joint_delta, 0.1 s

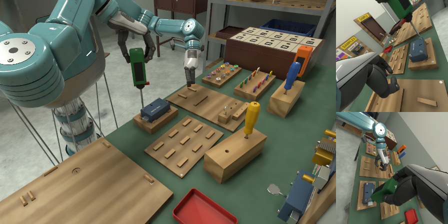R joints 74 21 -74 133 45 -99 70, 358 2 1061, 0 0 -100, 88 48 0, 36, tips 15 20 125, 21 70 125, 4 71 126. L joints 37 34 -35 87 82 -65 -54, 488 148 897, 5 -19 -98, -26 94 -20, 4, tips 17 -33 106, 18 -61 108, 7 -43 74. Torso joints 364. Base. Camera 646 -538 1317, -27 74 -61, 95 32 -3

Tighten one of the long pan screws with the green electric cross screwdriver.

R494501493499491504500486t503535488i499476492m500486496 L501500500499500500500501i500500500m500500500 B500500500
